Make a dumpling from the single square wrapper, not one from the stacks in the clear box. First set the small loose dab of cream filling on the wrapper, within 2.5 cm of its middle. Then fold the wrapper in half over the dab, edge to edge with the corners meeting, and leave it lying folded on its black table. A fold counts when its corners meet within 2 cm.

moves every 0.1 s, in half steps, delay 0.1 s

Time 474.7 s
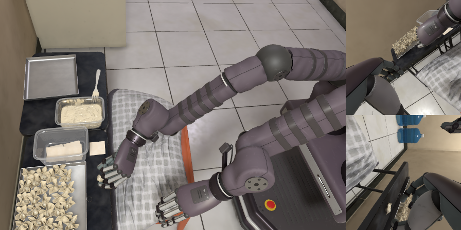C552 R471706344423562486519501402024t515514639i515570640m506535580r491532570l478532563e584621393 L532685315500600500598500519114t515524637i521391641m504391641r487390636l472389618e630576338

hold
R500500500
R499504502
R499510502
R500512503
R500514503
R500514503497500500500
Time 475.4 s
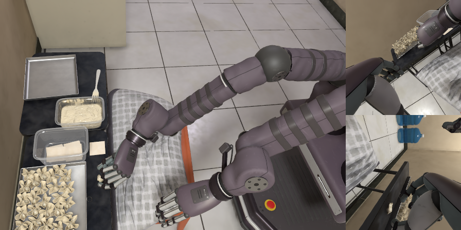C552 R470707344423562486519501402024t515514639i515570640m506535580r491532570l478532563e584622393 L532685315500600500598500519114t515524637i521391641m504391641r487390636l472389618e630576338

R499514502
R499514502
R500512500
R500514500
R502514501
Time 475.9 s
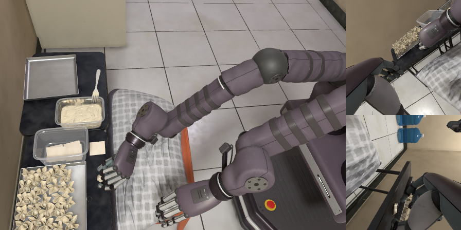C552 R470710345423561485519499402024t515514639i515570640m506535580r491532570l478532563e583625394 L532685315500600500598500519114t515524637i521391641m504391641r487390636l472389618e630576338

R502514501
R502512501
R502508501
R502498501
Rt502500500
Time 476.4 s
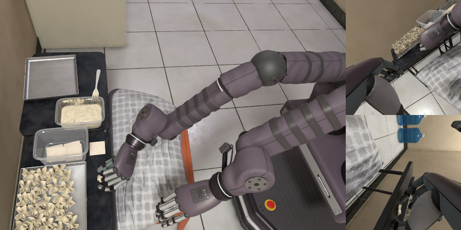C552 R470713345422561485519499402024t513514639i514570640m506535580r491532570l478532563e583627394 L532685315500600500598500519114t515524637i521391641m504391641r487390636l472389618e630576338

Ri501500500
Ri501500501
Rt503500501
hold
Rt502501500i500498500
R501498498t501512500i500487500
R500498497503500500500
R500496497t500512499i500493499
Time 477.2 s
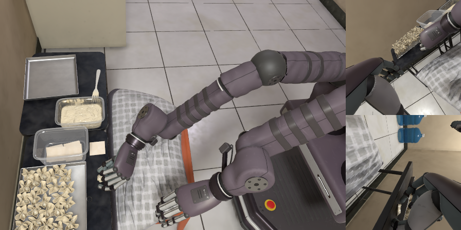C552 R470712345422561485519499402014t515520640i515562641m506535580r491532570l478532563e583626394 L532685315500600500598500519114t515524637i521391641m504391641r487390636l472389618e630576338

Rt500504499i500494499
Rt500503500
Rt500499500i500498499
Rt500503500i500497499m500500498r500500498l500500498
Ri500496499m500500496r500500496l500500497
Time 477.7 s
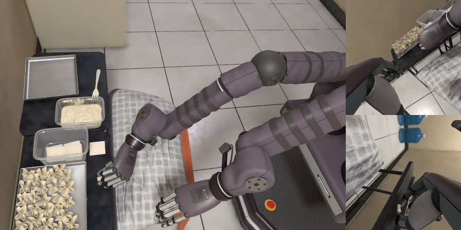C552 R470712344423562486519501402004t515527640i515556640m506535580r491532570l478532563e583626393 L532685315500600500598500519114t515524637i521391641m504391641r487390636l472389618e630576338

Rm500500496l500500497
Rt500503499m500500497r500501497l500501498
Ri500498499m500500498r500501498l500501498
hold
Rt501502500i500498500
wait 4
R499490502t500501500i500499500m500500501r500500501l500500501
R499482504
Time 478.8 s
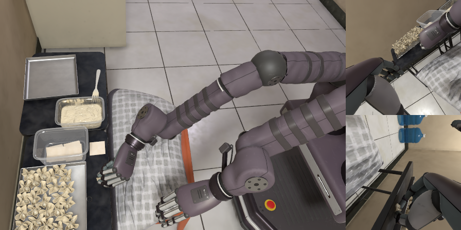C552 R470712344423562486519501402000t515531639i515552640m507535574r491533565l478533558e583626393 L532685315500600500598500519114t515524637i521391641m504391641r487390636l472389618e630576338

R495470516m500500502r500500502l500500502
R493466530
R486468549m500500502l500499501
R482474569
R477482585r500499501
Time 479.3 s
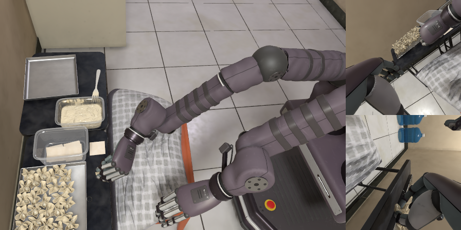C552 R469708348423562486519501402000t515531639i515552641m507535576r491533567l478532560e583623396 L532685315500600500598500519114t515524637i521391641m504391641r487390636l472389618e630576338

R476492594498498499500l500500501
R474498593m500500501
R476504584
R478508568
R481510553
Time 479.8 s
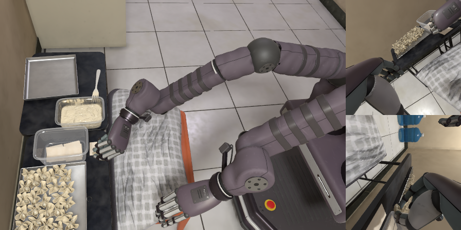C552 R463706365423562485519500402000t515531639i515552641m507534577r491532568l478532561e580625405 L532685315500600500598500519114t515524637i521391641m504391641r487390636l472389618e630576338

R488506533
hold
hold
R500498500
hold
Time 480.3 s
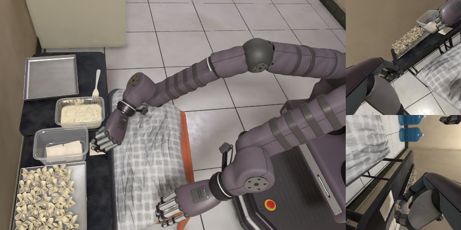C552 R461708372423562485519500402000t515531639i515552640m507534577r491532568l478532561e579629408 L532685315500600500598500519114t515524637i521391641m504391641r487390636l472389618e630576338

hold
R500504500500500503500
R497510500
R496518502500502503500
R496520502
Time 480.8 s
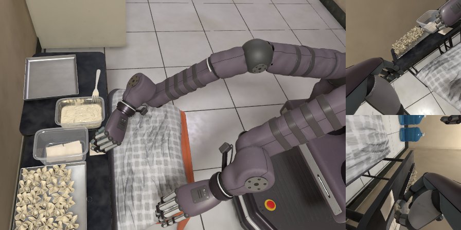C552 R460709372423561485519500402000t515531639i515552640m507534577r491532568l478532561e578630409 L532685315500600500598500519114t515524637i521391641m504391641r487390636l472389618e630576338

R499518502
R502512501
R509504501
R513500502
R519498501
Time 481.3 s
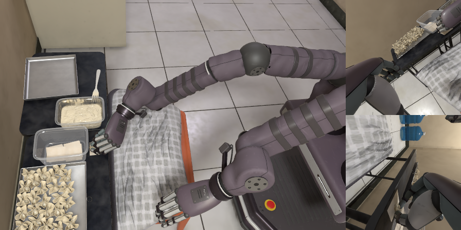C552 R460712372422561485519500402000t515531639i515552640m507534577r491532568l478532561e578632409 L532685315500600500598500519114t515524637i521391641m504391641r487390636l472389618e630576338

R522500504
R523500502
R523498502
R520498503
R518498503
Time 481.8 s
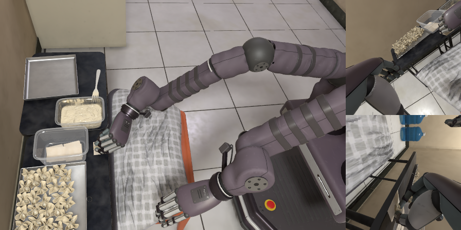C552 R464712373422561485519500402000t515531639i515552640m507534577r491532568l478532561e579627408 L532685315500600500598500519114t515524637i521391641m504391641r487390636l472389618e630576338

R512498504
hold
hold
R503498500
hold
hold
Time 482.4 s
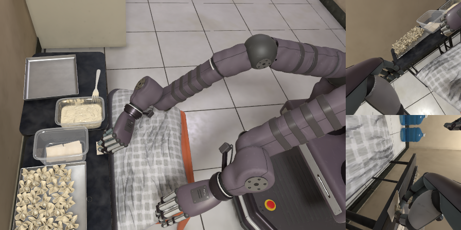C552 R466712373422561485519500402000t515531639i515552640m507534577r491532568l478532561e579625408 L532685315500600500598500519114t515524637i521391641m504391641r487390636l472389618e630576338

R506498499500502500500
R507498500500504497500
R508496499
hold
hold
hold
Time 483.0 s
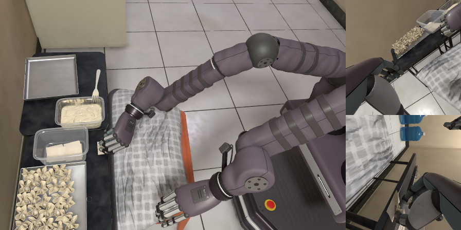C552 R467712373423562487517500401000t515531639i515552640m507534577r491532568l478532561e580623408 L532685315500600500598500519114t515524637i521391641m504391641r487390636l472389618e630576338

R502498501
hold
Rt501500500r500500501
R502498501500500503500t500499500i500501500m500501501
Rt500496500i500504500m500501502r500500501l500500501
R500498500t500495500i500506500r500500501
R500496500r500500501l500500501
